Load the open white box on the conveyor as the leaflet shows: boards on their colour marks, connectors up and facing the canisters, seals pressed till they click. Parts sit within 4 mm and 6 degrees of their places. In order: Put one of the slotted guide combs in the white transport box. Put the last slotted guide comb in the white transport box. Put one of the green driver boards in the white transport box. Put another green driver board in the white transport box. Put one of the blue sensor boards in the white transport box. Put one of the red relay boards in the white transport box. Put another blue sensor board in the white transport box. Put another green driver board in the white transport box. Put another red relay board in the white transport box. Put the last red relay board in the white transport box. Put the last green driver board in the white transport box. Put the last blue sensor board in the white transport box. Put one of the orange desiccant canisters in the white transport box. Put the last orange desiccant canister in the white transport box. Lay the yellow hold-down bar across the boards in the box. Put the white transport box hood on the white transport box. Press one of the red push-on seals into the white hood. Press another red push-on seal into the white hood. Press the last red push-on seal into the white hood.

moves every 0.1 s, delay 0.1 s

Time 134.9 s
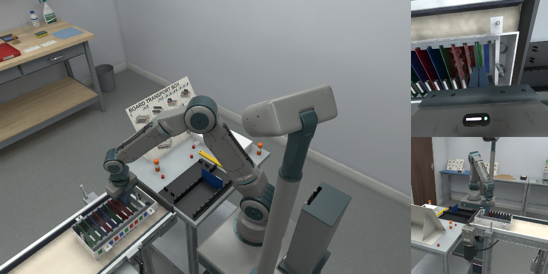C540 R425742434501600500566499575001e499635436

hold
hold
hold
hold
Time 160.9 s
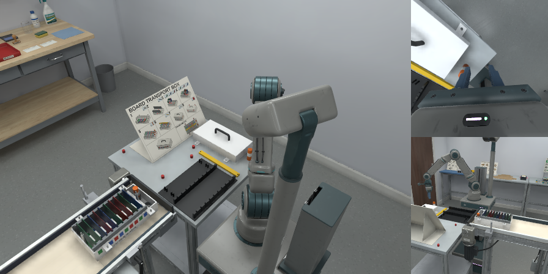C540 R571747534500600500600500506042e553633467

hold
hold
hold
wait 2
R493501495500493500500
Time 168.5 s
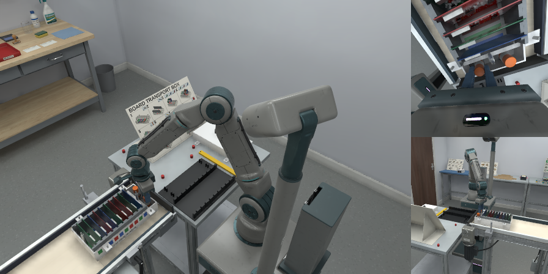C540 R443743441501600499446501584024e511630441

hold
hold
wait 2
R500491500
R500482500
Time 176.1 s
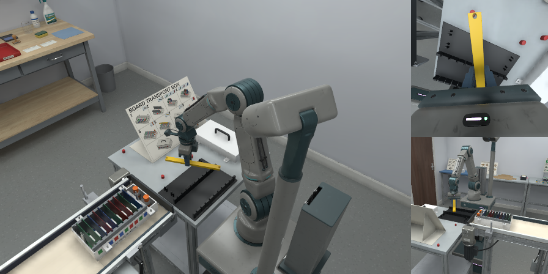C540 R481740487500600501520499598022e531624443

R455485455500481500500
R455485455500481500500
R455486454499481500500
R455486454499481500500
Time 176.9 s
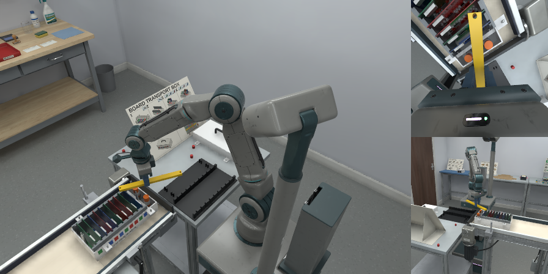C540 R441728447501600500462500593022e517626437

R457487456499481500500
R459489458499482501500
R461494461500484501500
R465499465500486500500
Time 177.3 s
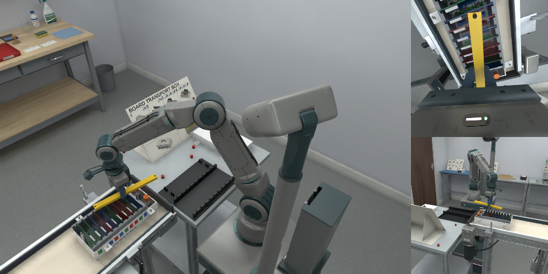C540 R422722428501600500437501578022e503632436

R475506474500489500500
R485511485500493501500
R494514494
R498514499
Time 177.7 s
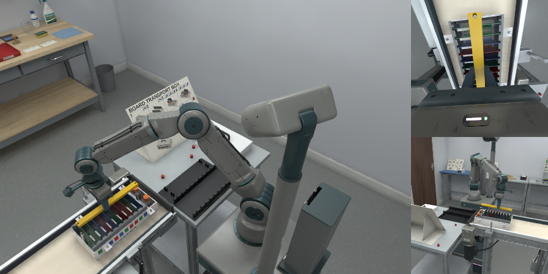C540 R410724416501600500425501566022e492639434

R500509500
hold
hold
hold
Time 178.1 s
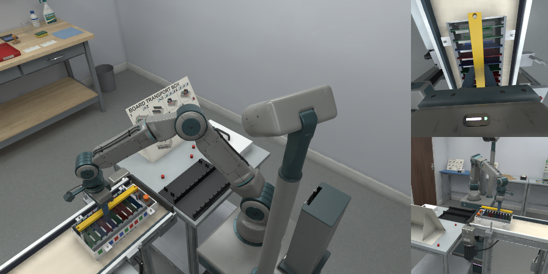C540 R409728416500600500425500566022e491640434

hold
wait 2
R500504501500499500500e498503505
R499509501
R499511501
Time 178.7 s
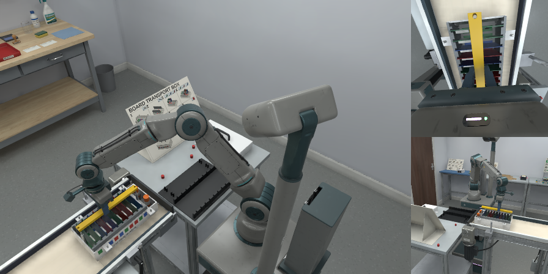C540 R410729416500600500425500566022e490641435

R500510500
R501509500
R500508501
hold
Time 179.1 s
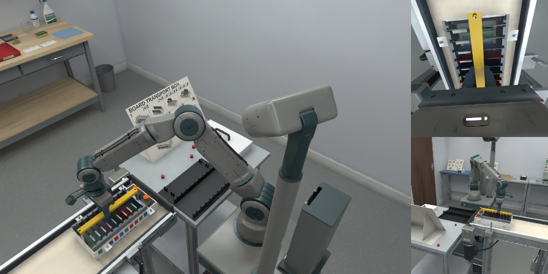C540 R409733416500600500424500565022e489642436

R500501501
R500500501500500500500
hold
hold
R500503500
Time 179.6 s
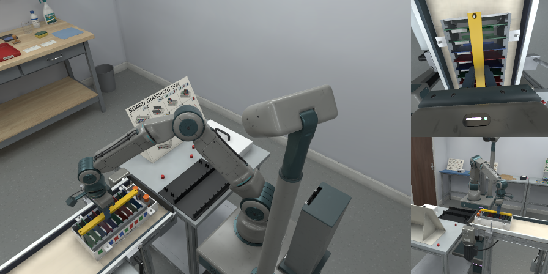C540 R409735416501600500424501565021e488643436

R500506500
R500505500
R500501500500500500513
hold
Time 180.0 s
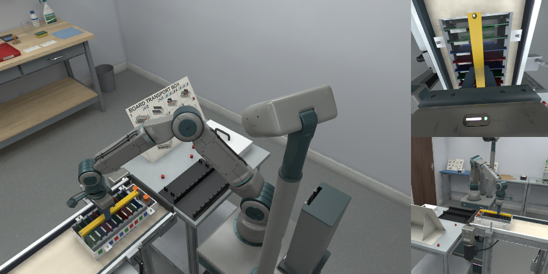C540 R409736416501600500424501565021e488643436

hold
R500500500
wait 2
R500491500
R500482500
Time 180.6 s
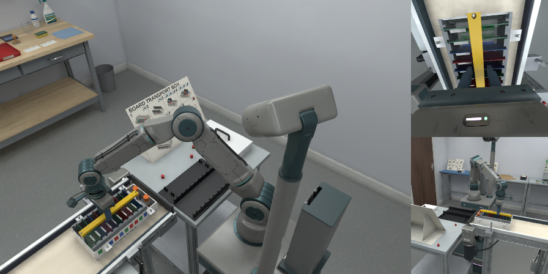C540 R409735416501600500424501565034e488643436

R501478501
R503479503500501500500
R511473511500504500500
R521466521500507500500
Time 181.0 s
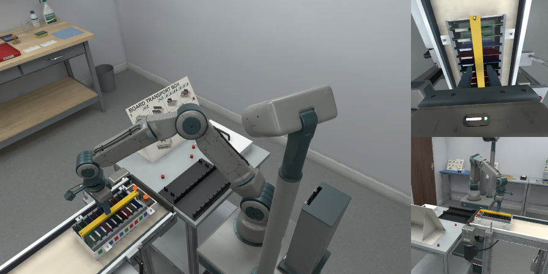C540 R411725418500600500426500567034e493638436

R533470533500511500500
R540480542500514500500
R543490546500516499500
R545496547500516499503
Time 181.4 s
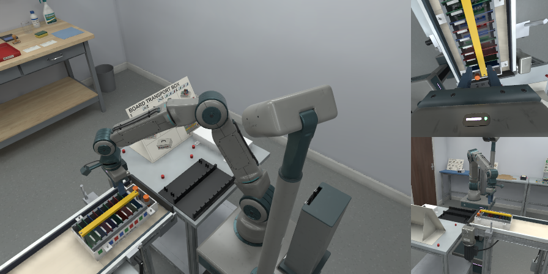C540 R425715433500600500438500579034e507630436

R545500547500516500500
R545501547500516500500
R545501547500517499500
R544501547500517499500
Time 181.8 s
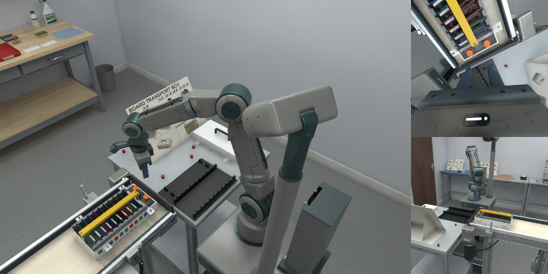C540 R448715456500600500463500593037e526622434

R544501547500516500500
R545500547501516500503
R545500547501516499500
R545501547500516499500
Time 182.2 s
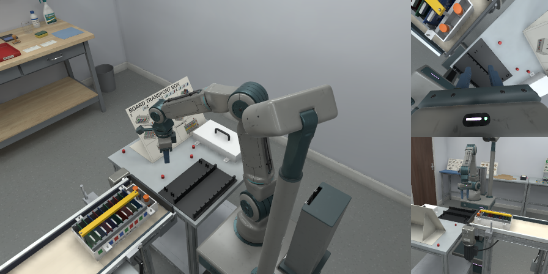C540 R467716476500600500487500599040e534620431

R545501548500516500500
R545501548500516500500
R545501547500516499500
R545501547500517499500
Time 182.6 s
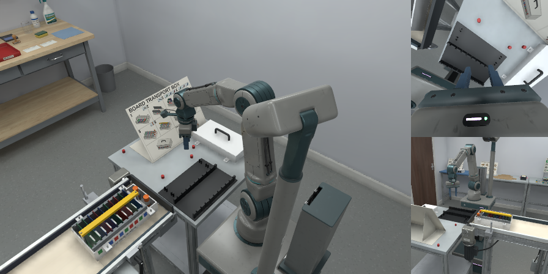C540 R487716496500600499511501599040e538620435

R545501547501517500500
R545501547501516500503
R545501547501516500500
R545501547500516500500
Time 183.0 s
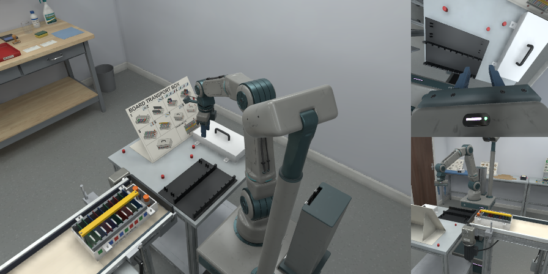C540 R507716517500600500536500593043e540622443

R544501546500516500500
R542503544500516499500e508511530
R539506542501515499500
R537508538501513500500
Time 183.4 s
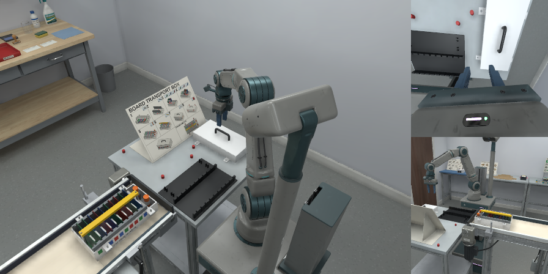C540 R524717534500600499555501584043e542626452

R530512531500510500500
R522516523500508500500
R512516513
R503513504
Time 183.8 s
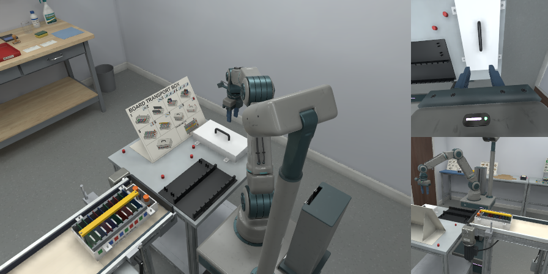C540 R536724546500600499566501575043e545632465

R500507500
hold
R500500499
hold
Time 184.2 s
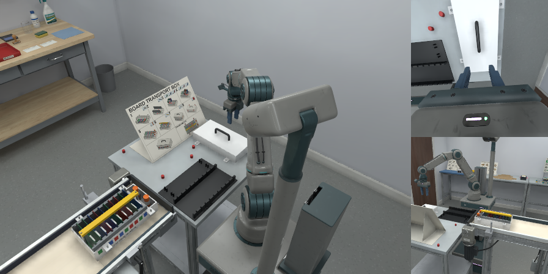C540 R536726547500600500566500575043e545633466

hold
hold
hold
R495509505
R489518510
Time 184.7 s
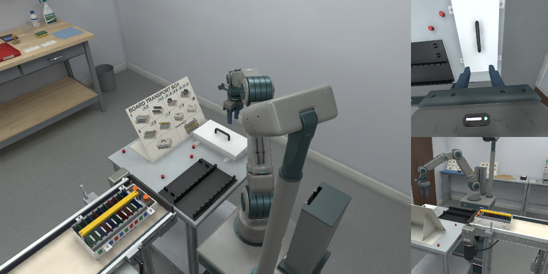C540 R536726546500600500566500575043e545632466

R483526515
R481529517
R482532516
R484532514
